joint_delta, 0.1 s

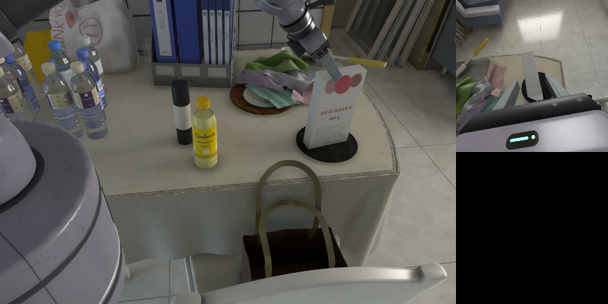R joints 9 63 62 -48 28 -128, 761 -193 1027, 52 -36 -77, -57 -82 0, 66. Torso joints 255. Camera -29 -483 1450, 59 46 -66, 61 -79 0

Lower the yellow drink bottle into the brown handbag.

R480409632466492567500
